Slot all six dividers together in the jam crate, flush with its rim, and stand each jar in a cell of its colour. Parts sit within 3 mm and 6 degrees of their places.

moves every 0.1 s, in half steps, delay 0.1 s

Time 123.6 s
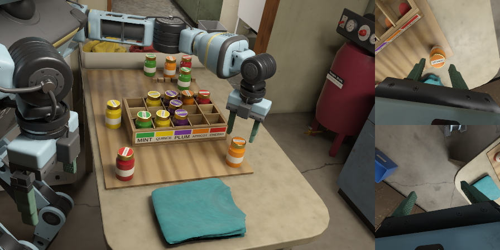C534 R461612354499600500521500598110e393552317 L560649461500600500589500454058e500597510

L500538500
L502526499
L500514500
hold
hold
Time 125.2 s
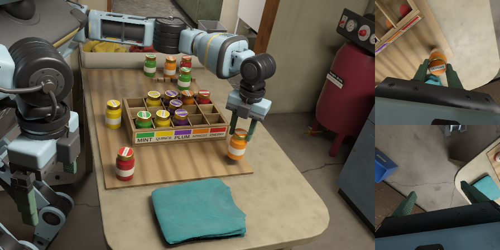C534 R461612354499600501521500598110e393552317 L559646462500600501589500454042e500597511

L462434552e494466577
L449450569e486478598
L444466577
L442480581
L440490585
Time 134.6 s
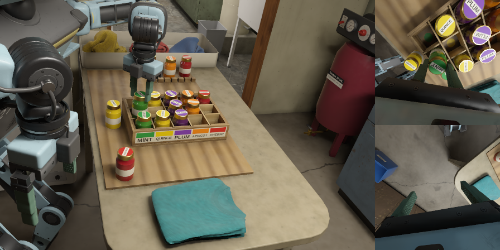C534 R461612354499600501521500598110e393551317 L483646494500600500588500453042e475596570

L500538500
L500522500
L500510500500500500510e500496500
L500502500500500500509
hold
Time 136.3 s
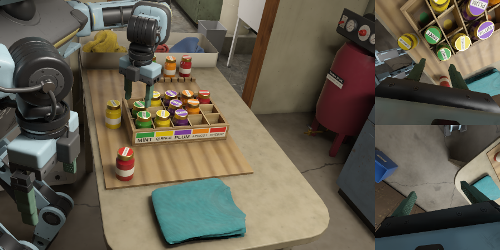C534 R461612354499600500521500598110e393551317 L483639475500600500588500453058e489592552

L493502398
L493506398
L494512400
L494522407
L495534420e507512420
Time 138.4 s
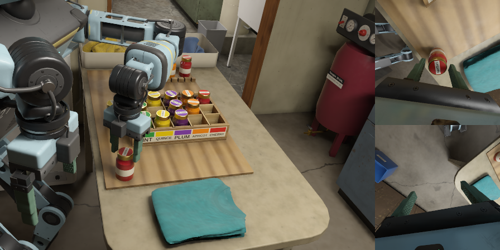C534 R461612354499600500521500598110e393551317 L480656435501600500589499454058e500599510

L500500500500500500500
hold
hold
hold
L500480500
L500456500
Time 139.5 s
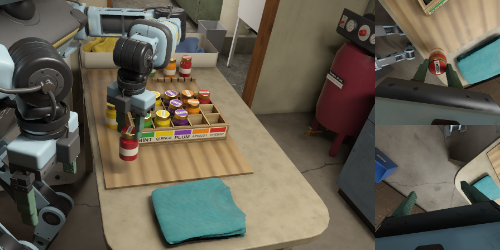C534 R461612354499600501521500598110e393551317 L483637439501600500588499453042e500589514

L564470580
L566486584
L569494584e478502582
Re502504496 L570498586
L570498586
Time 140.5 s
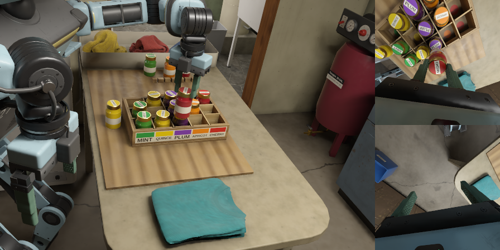C534 R461612354500600501521500598110e394552316 L519630484500600500589501454042e488591553

L568498583
L565498582
L559498576
L546498559
L532500539
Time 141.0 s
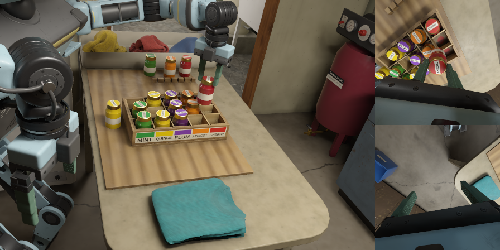C534 R461612354500600501521500598110e394552317 L536630507499600500589501454042e483591560

L516498518
L505498504
hold
hold
hold
hold
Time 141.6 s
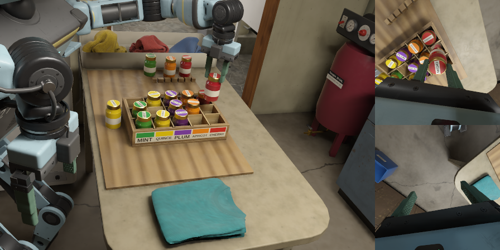C534 R461612354499600500521500598110e394552317 L540630512500600501589501454042e483592560

L500522500
L500546500499500498500e495512508
L498558501
L500558500
L500562500
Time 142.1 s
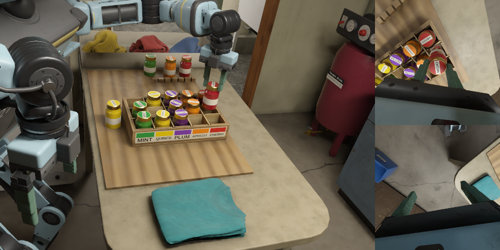C534 R461612354499600500521500598110e394552317 L540639512500600500589500454042e482594562

L500560500
L500550500
L498536501
L499520498
L499510498500500500510
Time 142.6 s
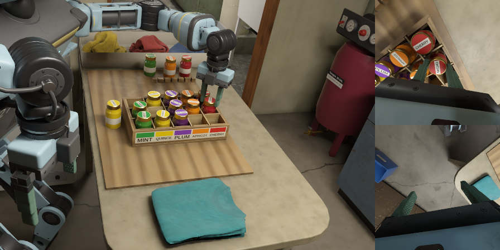C534 R461612354499600500521500598110e394552317 L540653512500600500589500454042e482600562

L500504500500500500509
hold
L500500500
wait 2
L500478500
L499458503500500500507e499478503
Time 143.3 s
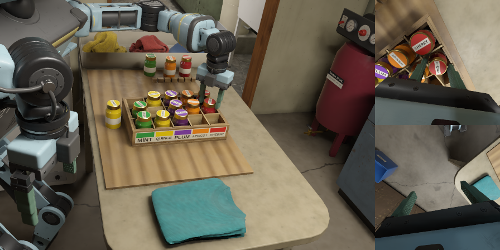C534 R461612354499600500521500598110e394552316 L540654512500600500589500454051e482601562

L495458510
L487470525
L479484553
L468494581
L459500596
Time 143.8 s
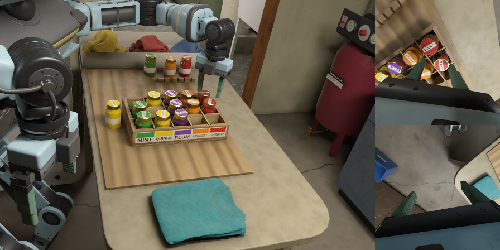C534 R461612354500600501521500598110e394552317 L538645518501600500589500453058e478597567

L456500600
L456500603
L456500603
L457500602
L458500604
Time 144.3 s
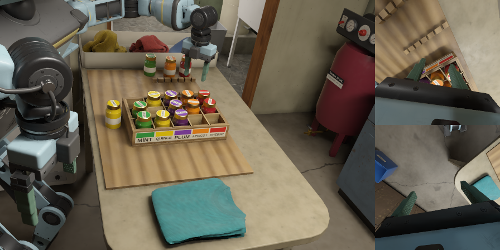C534 R461612354500600501521500598110e394552317 L527645542500600500589500454058e458597582

L457500605
L456500603
L456500603
L457500602
L459504601501500502500
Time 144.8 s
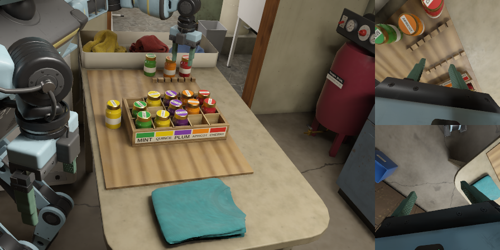C534 R461612354499600501521500598110e394552317 L514645573500600500589500453058e438596591

Re499500498 L461506593e454504510
L470512568
L483518544
L492514521
hold
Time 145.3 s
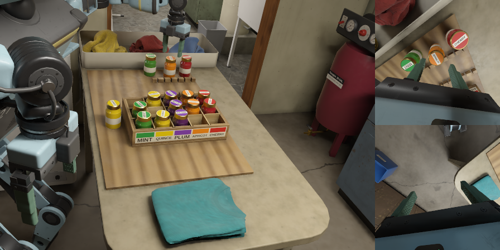C534 R461612354500600501521500598110e394552316 L504648594499600500589501453058e428597593

hold
hold
L500520500
L500536500503500501500
L500536500
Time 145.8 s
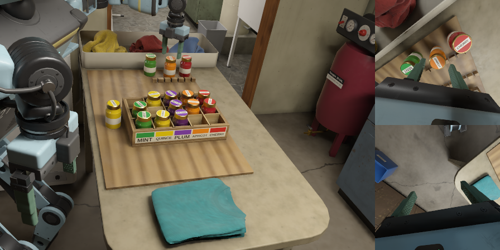C534 R461612354499600500521500598110e394552316 L504651595499600500588501453058e427597593

L501524497
L499512498
L500504500
hold
L500500500500500500476
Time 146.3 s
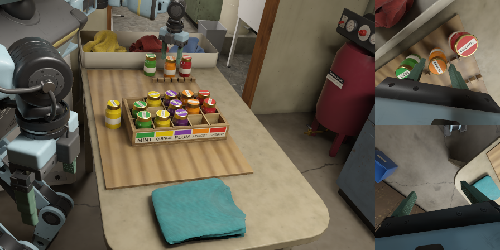C534 R461612354499600500521500598110e394552316 L504656595499600501588502453058e427597593

hold
hold
hold
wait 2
L500480500
L502458499
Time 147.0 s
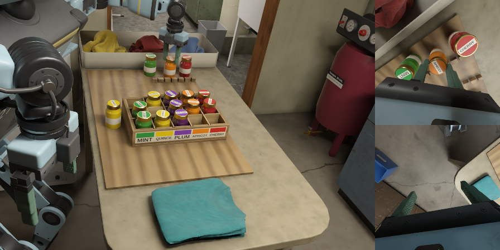C534 R461612354499600500521500598110e394552316 L504656595499600501588502453042e427597593

L503430493
L504414483
L509414461
L516428438
L522450418
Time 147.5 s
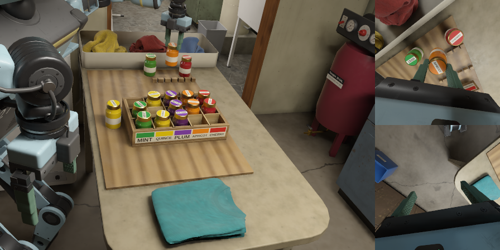C534 R461612354499600500521500598110e394552316 L505638591499600501589501454042e429596593

L524468405
L524482398
L525492397
L526498399
L525498397497500499500
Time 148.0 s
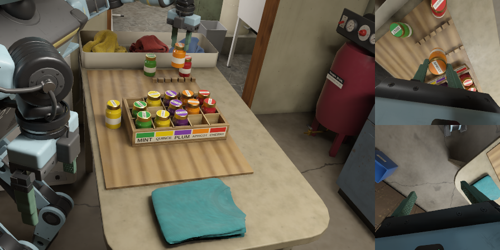C534 R461612354499600500521500598110e394552316 L511630568499600502589502454042e442595590

Re500500500 L525498397e560494475
L525500397
L525498397
L525500397
L526498399
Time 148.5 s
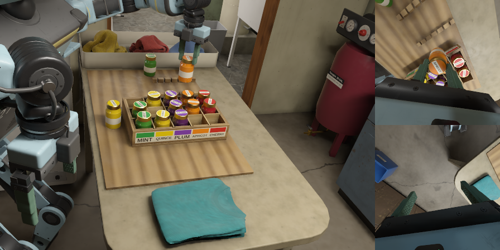C534 R461612354499600500521500598110e394552316 L519630537499600501589501454042e460594582

L525498397e569492445
L525498397e566488440
L525498400
L524498403
L521498409
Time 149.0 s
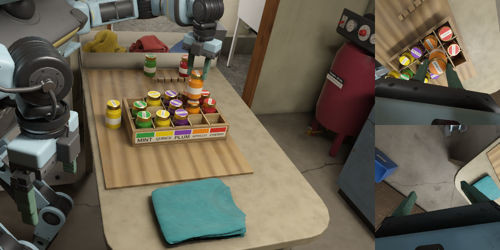C534 R461612354500600500521500598110e394552316 L527630509500600501589501454042e478593566

L517498428
L511498453
L505498478
hold
hold
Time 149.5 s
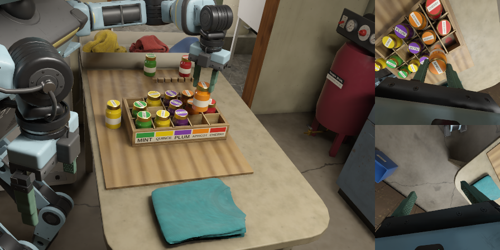C534 R461612354499600500521500598110e394552316 L531630493500600501589501454042e488593554

hold
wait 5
L499522503
L499546503
L500560500e497520507
L500560500e495518508
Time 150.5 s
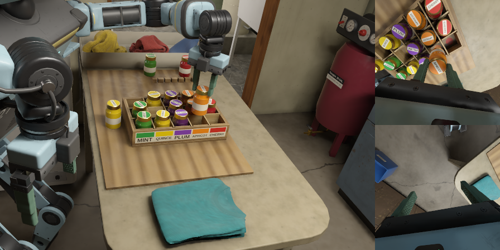C534 R461612354499600500521500598110e394552316 L531635493500600501589500454042e487595555

L500560500e498522504
L500558500e498520504
L497552499
L500538500
L500522500
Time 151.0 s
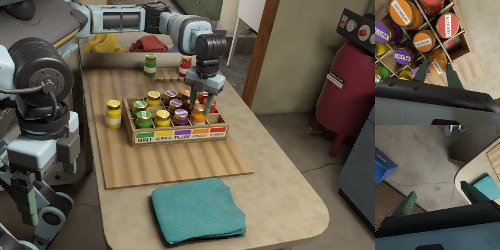C534 R461612354499600501521500598110e394553316 L531651493500600500589500454042e486600556

L500510500500500500510
L500502500500500500509
hold
hold
hold
hold
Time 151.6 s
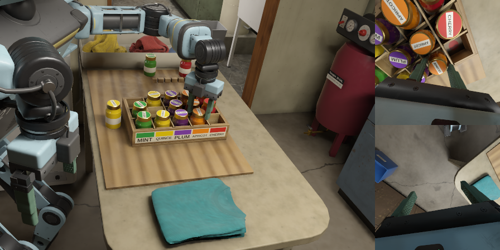C534 R461612354499600500521500598110e394552316 L531654493500600500589500454052e486602556

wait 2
L500478500
L499456503500500500507
L499446517
L497448540
L495458571
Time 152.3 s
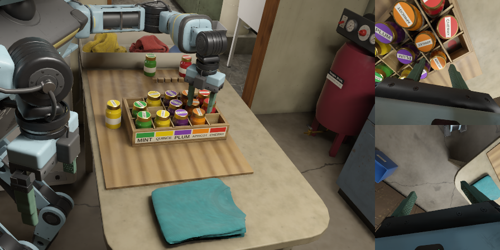C534 R461612354499600501521500598110e394552316 L530646495500600500589500454058e486599557

L493470594
L492484604
L493492606e443492559
L491498607e445492551
L490498605
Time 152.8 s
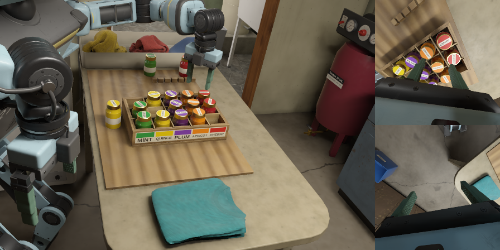C534 R461612354499600501521500598110e394553316 L528639519500600500589500454058e473597572

L493500606
L492502609
L491500607
L491500607
L491500607
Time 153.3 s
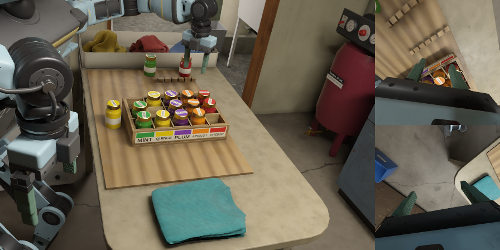C534 R461612354499600501521500598110e394552316 L526639548499600500589501454058e458597583

L493500606
L493500606
L491502607
L491504607
L493510606
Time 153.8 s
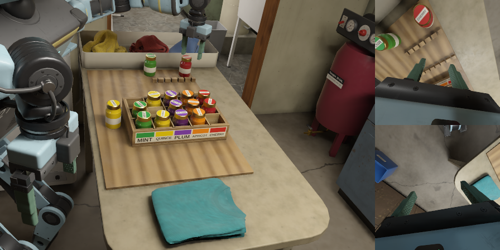C534 R461612354500600501521500598110e394552316 L523639577499600500589501454058e448596588

L493522599
L495532586
L495538557
L498536527
L499522510
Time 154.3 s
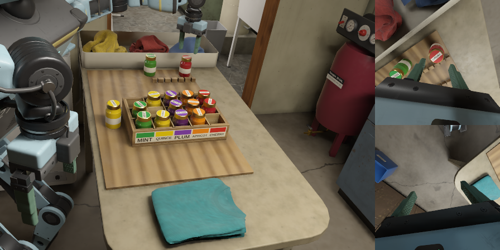C534 R461612354500600500521500598110e394552316 L521646601499600500589501454058e445597588

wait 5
L502500499
hold
hold
hold
L499518498
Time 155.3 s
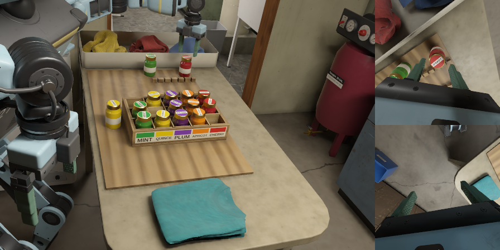C534 R461612354499600500521500598110e394552316 L521649603499600500589501454058e445597588

L497536499
L497536499
L498524501
L500512500502500499500
hold
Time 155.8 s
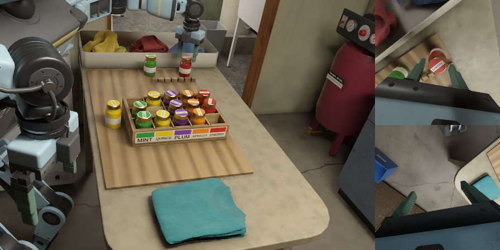C534 R461612354499600500521500598110e394552316 L520655602499600500589501454058e445598589

hold
L500500500500500500476
hold
hold
hold
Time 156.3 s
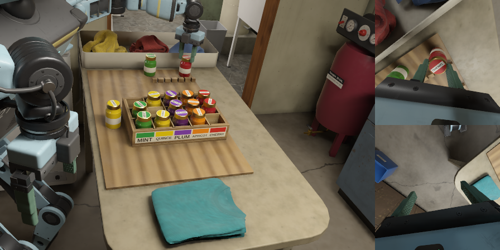C534 R461612354499600500521500598110e394552316 L520656602499600501589501454042e445598589

hold
hold
L500480500
L500456500
L501428494
L504412483
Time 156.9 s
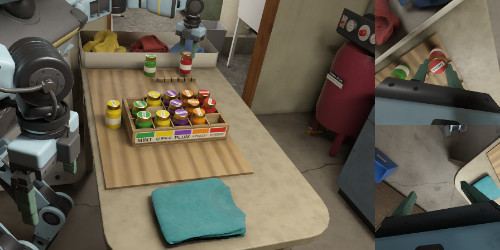C534 R461612354499600500521500598110e394552316 L520650602499600501589501454042e445597589

L510414459
L515428434
L521450412
L521468402
L523484396
